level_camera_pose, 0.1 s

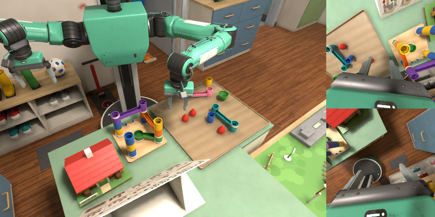R -514 490 641, 0 100 0, -97 0 -23, 110. L 55 588 589, 0 100 0, -100 0 8, 51. Base. Camera 1561, -1 71 70, 100 1 0
R372622410500600500403500477110 L514647397500600500400500508051 B500500500

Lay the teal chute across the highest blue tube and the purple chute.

R372623410500600500403500477110 L525652401500600500400500495051
